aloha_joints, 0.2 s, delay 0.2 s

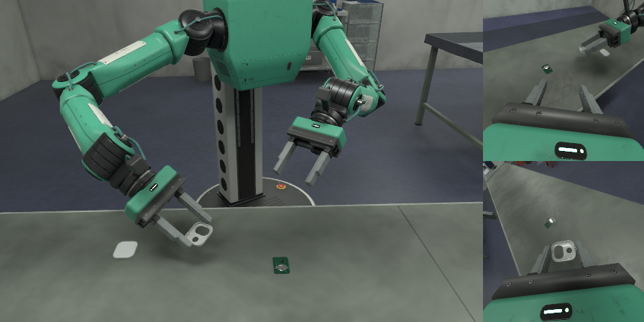R joints 41 71 -43 81 -65 47 -34, 678 -511 67, 62 51 -60, 46 -85 -26, 51. L joints 59 -9 -54 67 55 -55 167, 673 -288 118, 29 -77 -57, -94 -35 0, 66. Torso joints 512. Camera 1183 -674 483, -78 41 -47, 48 88 -3
[1.034, -0.164, -0.950, 1.177, 0.955, -0.961, 2.912, 0.60, 0.708, 1.231, -0.750, 1.408, -1.128, 0.816, -0.598, 0.46, 0.512]

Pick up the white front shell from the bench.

[1.034, -0.240, -0.953, 1.025, 0.961, -0.891, 2.838, 0.60, 0.769, 1.186, -0.832, 1.568, -1.216, 0.715, -0.191, 0.38, 0.511]
